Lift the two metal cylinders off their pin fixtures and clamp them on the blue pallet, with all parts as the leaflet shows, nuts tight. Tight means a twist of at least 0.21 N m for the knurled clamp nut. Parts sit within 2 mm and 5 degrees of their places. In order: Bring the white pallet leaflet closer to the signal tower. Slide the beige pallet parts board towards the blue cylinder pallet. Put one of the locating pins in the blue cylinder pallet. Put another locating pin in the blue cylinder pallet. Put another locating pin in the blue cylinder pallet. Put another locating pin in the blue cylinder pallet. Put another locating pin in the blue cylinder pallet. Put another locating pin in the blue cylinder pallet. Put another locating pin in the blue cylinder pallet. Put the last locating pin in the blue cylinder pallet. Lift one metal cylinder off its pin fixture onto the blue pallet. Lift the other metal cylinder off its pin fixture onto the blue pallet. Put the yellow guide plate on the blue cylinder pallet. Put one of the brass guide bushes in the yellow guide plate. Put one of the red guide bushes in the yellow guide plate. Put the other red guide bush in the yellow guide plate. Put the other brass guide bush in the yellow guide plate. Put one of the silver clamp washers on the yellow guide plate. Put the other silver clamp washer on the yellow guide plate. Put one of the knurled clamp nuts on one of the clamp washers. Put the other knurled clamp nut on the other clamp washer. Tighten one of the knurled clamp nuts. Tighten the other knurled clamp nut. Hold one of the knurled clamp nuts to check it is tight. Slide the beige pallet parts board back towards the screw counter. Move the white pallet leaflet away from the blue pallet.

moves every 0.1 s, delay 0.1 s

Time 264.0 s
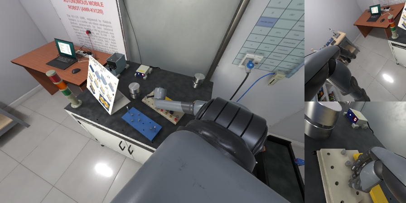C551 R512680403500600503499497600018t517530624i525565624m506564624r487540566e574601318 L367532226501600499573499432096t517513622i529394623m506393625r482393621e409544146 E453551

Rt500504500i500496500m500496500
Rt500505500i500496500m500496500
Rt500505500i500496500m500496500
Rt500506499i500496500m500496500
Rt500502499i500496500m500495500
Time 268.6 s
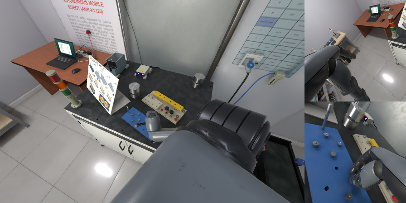C551 R500680352500600503500497600005t516536623i524558624m506557624r486542557e583606298 L367532226501600499573499432096t517513622i529394623m506393625r482393621e409543146 E453551

hold
Rt501507498i500496499m500496498
R500500500t500501500i500499500m500499500
Rt500499500i500501500m500501500
R501498500t500499500i500502500m500502500
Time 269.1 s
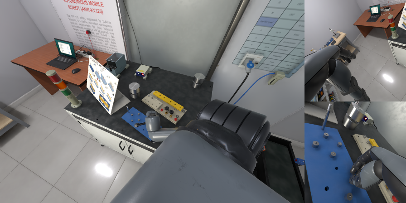C551 R500680352500600503499497600006t516535624i525559625m506557625r486542557e583606298 L367532226501600499573499432096t517513622i529394623m506393625r482393621e409543146 E453551

R501494500t500498500i500502500m500502500
R500489502t500498500i500503500m500503500
R500484507t500492500i501507500m500508500r500499503
R501482516t501489500i501511500m500511500r500499505e503491511
R502486532i501508500r500499505e500490518
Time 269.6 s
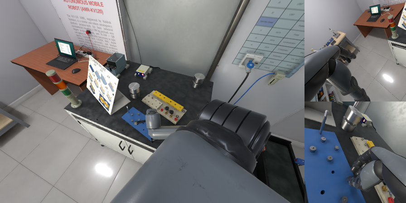C551 R500674354500600503499497600018t516530624i525564624m506564625r487542558e584605299 L367532226501600499573499432096t517513622i529394623m506393625r482393621e409543146 E453551

R503492547r500499506
R503497553500499500500m500502500r500499505
R503499554
R504500554r500500502
R504500553e486495523
